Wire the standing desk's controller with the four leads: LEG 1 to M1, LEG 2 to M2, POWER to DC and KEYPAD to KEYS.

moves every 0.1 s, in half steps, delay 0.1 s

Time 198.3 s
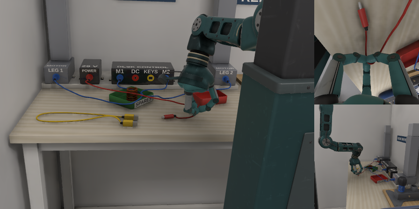C522 R534595470515596522555473579000t500494638i506504638m492504637e563520413

Rt500494499i503502497m498501498
Rt500484500i513508499m488507500
Rt500481500i517510500m485509501
Rt500485500i515509501m486508501
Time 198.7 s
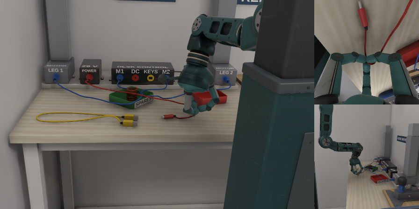C522 R534595470515596522555473579014t500484637i512507636m487508636e563520413

Rt500493499i508504500m493504500
hold
hold
hold
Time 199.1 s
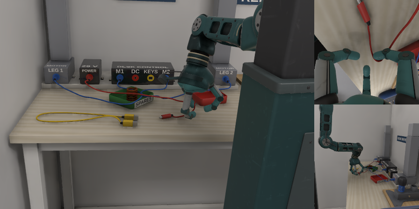C522 R535595470515596522555473579037t500473636i523513636m477513636e563520413

Rt500501500
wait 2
R498500501t500499500
R487502502t500499500
R476504505
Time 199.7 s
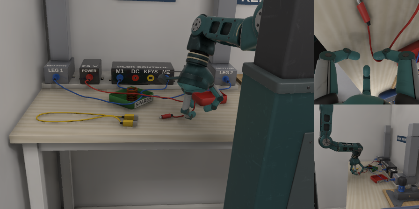C522 R533595470515596522555473579037t500473636i523513636m477513636e563520413

R471504506
R469502507498498499500
R467498507495490503500
R464496508490480505500t500503500i498499500m502499500
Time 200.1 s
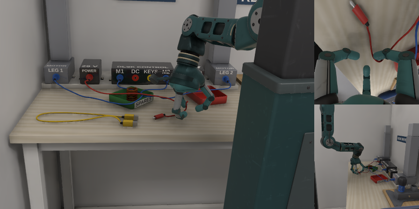C522 R526595471514597521553475581037t500473636i523513636m477513636e561521418

R457492510485470508500t500505500i496498500m504498500
R453490511483464509500
R462492510485470508500t500505497i493496496m507496496
R473494507490478505500t500500501i499499500m501499500
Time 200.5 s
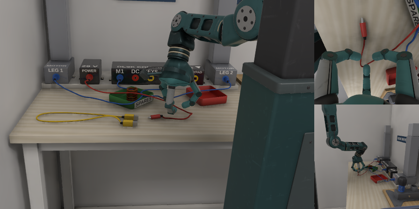C522 R517594473505599512534487593027t500478636i519511636m481511636e555521428

R487496502495488503500t500502498i495497497m505497497
Rt500508496i489493493m511493493
Rt500500501i502501502m498501502
Ri505503504
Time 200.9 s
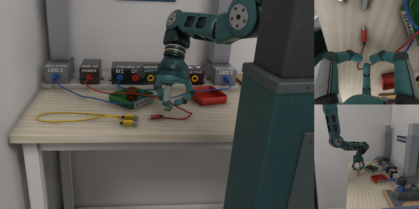C522 R515593473503599510529489595012t500483633i511507631m489506631e553520430

R498502499t500496503i507504505m493504505
R488508497496500501500
R477514493491498503500
R469520493488496505500
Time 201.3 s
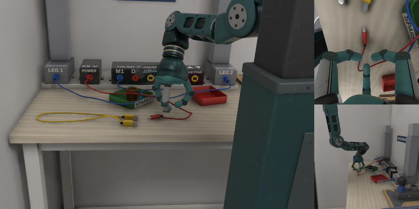C522 R513595472502600507528493596025t500479636i518510636m482510636e552520432

R465526492486496504500
R475530493
R490528497
R499522498
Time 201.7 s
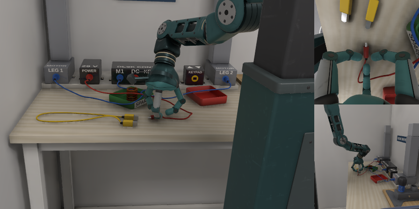C522 R508601471500600501527499596025t500479636i518510636m482510636e548519437

R500514500
R500508500
hold
Rm499501503
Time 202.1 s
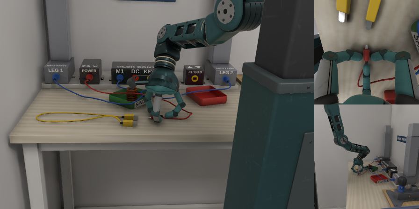C522 R508603471500600501527499596025t500479636i518510636m483510634e547519438

Rt500505500i496498500m498501502
hold
Rt500505500i496498500
Rt500499500i499500500
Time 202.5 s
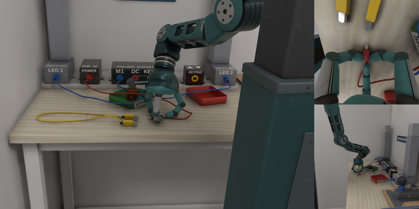C522 R508603471500600501527499596019t500484636i515509636m482510634e547519438

Rt500501499i497498498m502499501
Rt500503498i495497496m505497499
Ri494496496m506496499
Rt500504498
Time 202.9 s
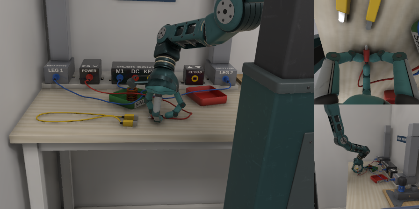C522 R508603471500600501527499596017t500485635i513507635m483510634e547519438

hold
hold
R496486501
R495466503500502500500m506497498
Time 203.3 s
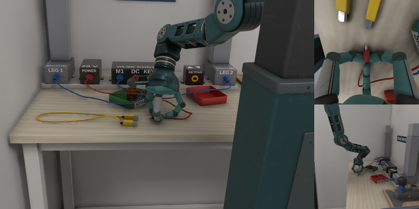C522 R508602471500600501527499596014t500485635i513507635m485508634e547519438

R495450511500516500500t500504498i495497497
R492440521502530501500
R489430530504544501500
R485424537504556501500
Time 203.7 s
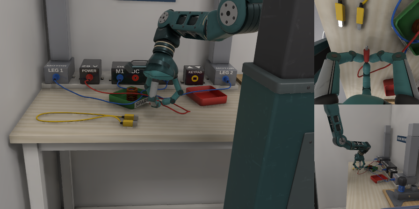C522 R506589475500600502546498589013t500486635i512507635m487508634e550519435

R481426544505560504500
R476434553505560504500
R473446565505560504500
R470462574505562504500
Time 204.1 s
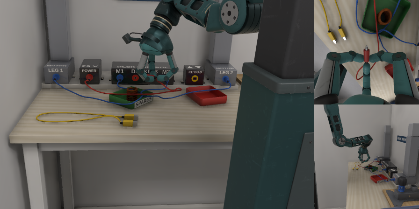C522 R500574487500600506581497559013t500486635i512507635m487508634e549519438

R467480578505560504500
R466496580505558506500
R466514580505560506500
R467532578507560506500
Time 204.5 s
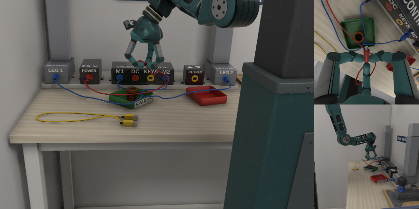C522 R493573505500600509599499516013t500486635i512507635m487508634e544516446

R469548568506560508500
R475560557506558508500
R481562544507552506500
R487556531507542506500
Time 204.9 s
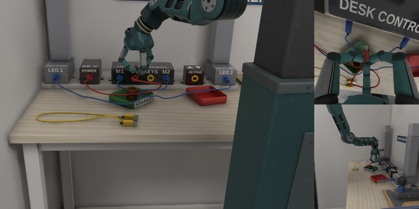C522 R487584518500599512596504473013t500486635i512507635m487508634e539513452

R492544521505530506500
R497530512503520503500
R499516504502510501500
hold
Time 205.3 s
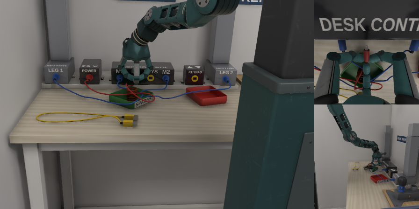C522 R486591521499599514590507458013t500486635i513507635m487508634e537512454

R500500500502500501500
hold
hold
hold
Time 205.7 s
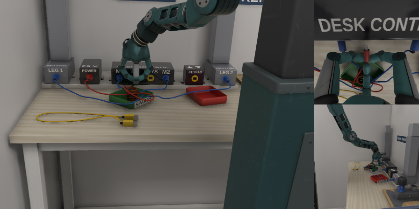C522 R486591521499599515590507457013t500486635i512507635m487508634e537512454

hold
R499512504494498500500
R500520508490498499500
R498516514492498500500
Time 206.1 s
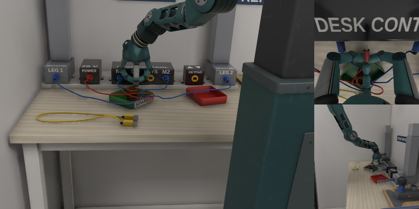C522 R485593522499599511591505458013t500486635i512507635m487508634e535510458

R498512514
R500506515498500499500
R500500513
hold
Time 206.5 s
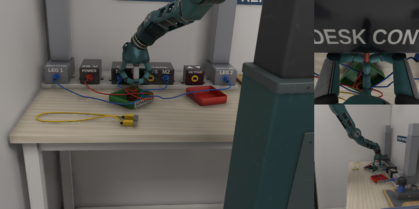C522 R485595525500600508591504458013t500486635i512507635m487508634e532506464

hold
hold
R499498504510500501500
R498496506518500501500
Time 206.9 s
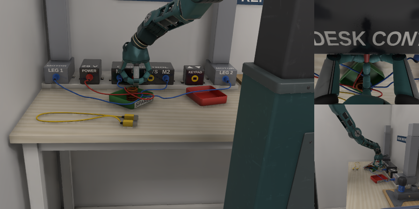C522 R485595525499599511591505458013t500486635i512507635m487508634e533507462

R499494504520500502500
R498492506520500502500
hold
hold
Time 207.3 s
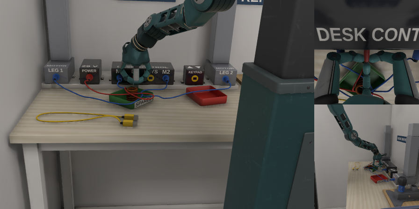C522 R485594525498597523591511459013t500485636i513507635m487508633e535511456

hold
Rt500506496i492495495m506497498
R499496510t500512492i485492489m512493492
R498496514t500516488i480488482m518490486
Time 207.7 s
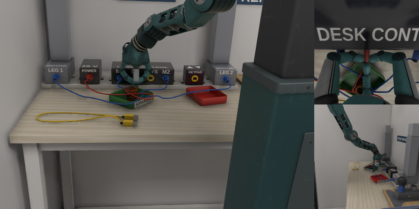C522 R485594526498597523591511460011t500486635i512507635m488507633e535510457

R497494518t500516488i479488482
R496494520504500501500t500516488m517490486
R495492524m516491487
R495492524
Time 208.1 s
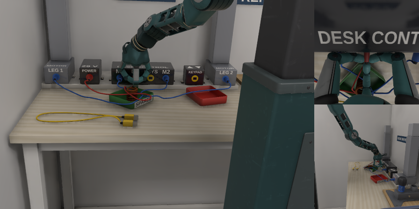C522 R485594527498597523591511460009t500487635i511507634m490506632e534509458

R495492524
R494492527502500501500
R494490534
R494490536
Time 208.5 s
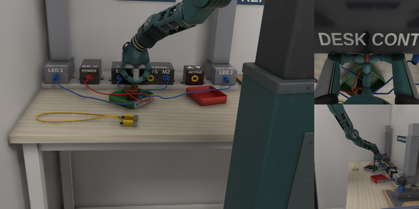C522 R485594527498597523591511460009t500487635i511507634m490506632e534508460

R493490538
hold
R498506508498500499500
hold
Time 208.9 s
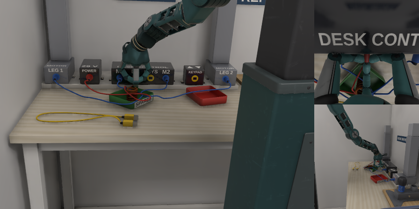C522 R485595527498597524591512460009t500487635i512507634m490506632e534509459

hold
hold
hold
hold
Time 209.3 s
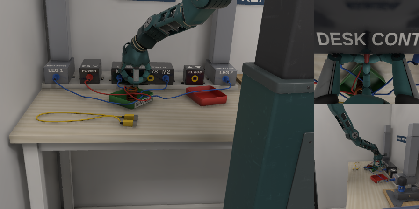C522 R485595527498597523591511460008t500487634i512507634m490506632e534509459

R499502504
R499502496t500518487i477487480m518490484
R499502496t500512491i483490486m513493490
Rt500501498i495497497m501499499
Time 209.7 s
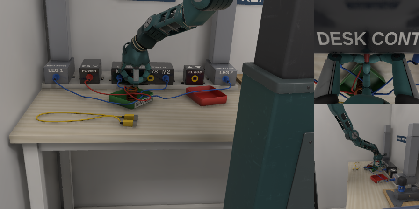C522 R485595527498597523591511459008t500487635i512507634m490506632e535510458

R499502496t500493502i505503502m493504504
Rt500492502i507504502m491505504
Rt500493502i507504502m491505504
Rm495503502
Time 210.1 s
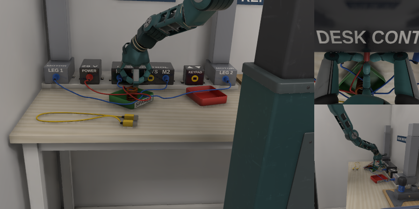C522 R485595526498597523591511460023t500479637i517510636m484509635e534510458

Rt500499500i501501500m496502502
hold
Rm496502503
R502502499t500501500
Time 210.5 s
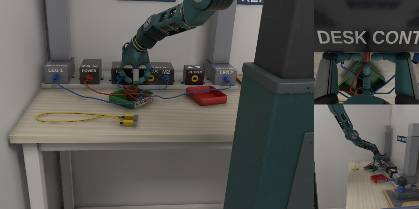C522 R485595526498597523591511460025t500479637i519511636m483510635e534510458

Rm496502503
Ri499500500
Rm496502503
R501502498t500497500i502501500m493504503
R501490496t500491500i507504500m487507503
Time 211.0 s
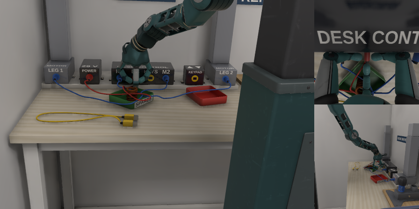C522 R485595526498597523591511459025t500479637i518510636m482510636e535510458

R499474489t500488501i510506501m482510503
R497456474m488507501
R498446458m498501500
R499446448m503498499
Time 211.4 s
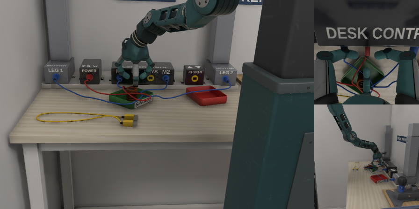C522 R485588522498597522591511460052t500468638i527516637m467519639e539514449

R497452447
R497466460
R497480474
R497492489
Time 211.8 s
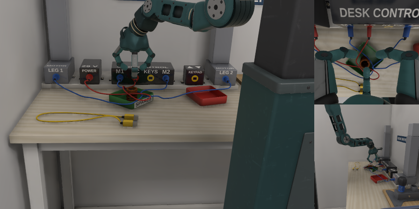C522 R484578512498597523591511460050t500467638i528516637m470517638e543517441

R499498498
hold
hold
Rt500498502i502501503m499501502
Rt500487510i512507510m489506510
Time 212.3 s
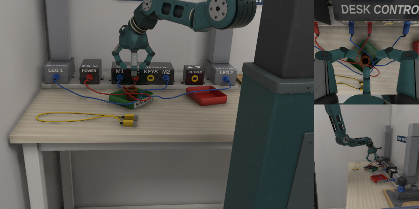C522 R484578511499597523591511460051t500467638i529517638m470517638e543518441

Rt500472514i528516515m473515515
Rt500458512i538522512m463521512
Rt500467506i533519505m468519505
Rt500476500m481511499
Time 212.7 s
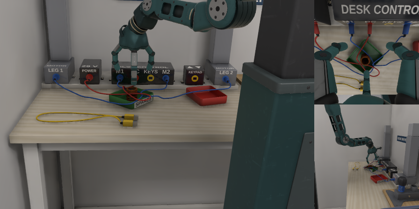C522 R484578511499597522591511460134t500426654i566538654m434538654e543518441

hold
hold
hold
hold
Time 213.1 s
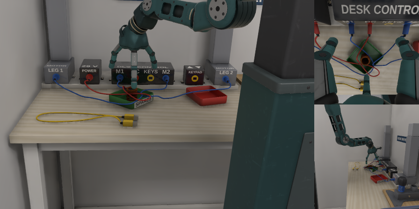C522 R484578511498597523591511460148t500416652i573542653m427542652e543518441

R498502491501488498500t500511500i495497500m505497500
R497504480502474494500t500513500i491495500m510494500
R497506468505456491500t500511500i490494500m511494500
R498508456505442489500t500507500i491495500m510494500
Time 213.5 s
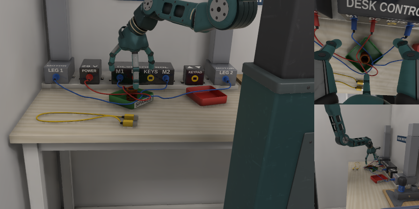C522 R483579507498597524597508478131t500428653i565537653m436537653e544518439

R498512449504432487500t500505500i491495500m510494500
R495512446505426485500t500504500i491495500m510494500
R494512444507422483500t500505500i491495500m510494500
R496512444508422481500t500507500i491495500m510494500
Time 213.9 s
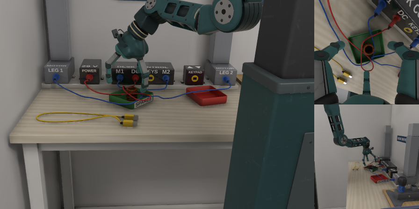C522 R483581496495596527595496532109t500434653i554531653m448530652e546519437

R496512444508422481500t500508500i491495500m510494500
R496512444508424481500t500508500i491495500m510494500
R496512444508424479500t500508500i490494500m510494500
R496512444509424478500t500508500i490494500m510494500
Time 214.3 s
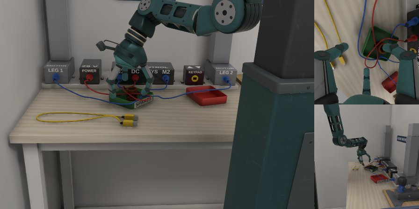C522 R482584483493595530559480578086t500444653i544525653m460523653e545519435

R494512444509424478500t500508500i490494500m510494500
R494512444509424478500t500509500i489494500m510494500
R494512444509426478500t500512500i489494500m511494500
R496512444509426478500t500512500i489493500m511494500
